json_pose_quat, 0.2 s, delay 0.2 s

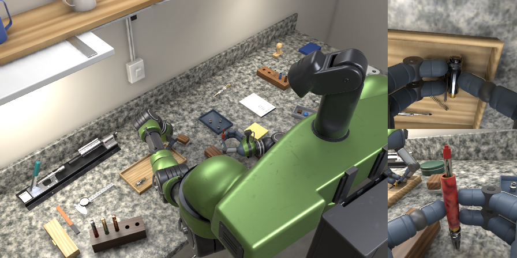R 614 -215 61, 89 46 -5, 46 -89 0, 9, tips 0 -13 129, 12 12 129, -12 13 130. L 713 -3 11, 0 0 -100, 15 -99 0, 10, tips 0 14 129, 12 -13 130, -12 -13 131. Base. Camera -263 502 1206, 60 -40 -70, -56 -83 -1
{"right": {"position": [0.614, -0.215, 0.061], "rotation": [0.163, -0.705, -0.169, -0.669], "gripper": 0.009, "thumb": [0.000, -0.013, 0.129], "index": [0.012, 0.012, 0.129], "middle": [-0.012, 0.013, 0.130]}, "left": {"position": [0.713, -0.003, 0.011], "rotation": [0.001, -0.997, -0.076, 0.002], "gripper": 0.010, "thumb": [0.000, 0.014, 0.129], "index": [0.012, -0.013, 0.130], "middle": [-0.012, -0.013, 0.131]}, "base": [0.000, 0.000, 0.000]}

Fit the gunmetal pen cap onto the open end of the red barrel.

{"right": {"gripper": 0.000, "thumb": [0.000, -0.009, 0.127], "index": [0.012, 0.009, 0.127], "middle": [-0.012, 0.009, 0.129]}, "left": {"position": [0.712, -0.012, 0.027], "rotation": [0.001, -0.997, -0.075, 0.002], "gripper": 0.000, "thumb": [0.000, 0.012, 0.128], "index": [0.012, -0.010, 0.129], "middle": [-0.012, -0.011, 0.129]}}
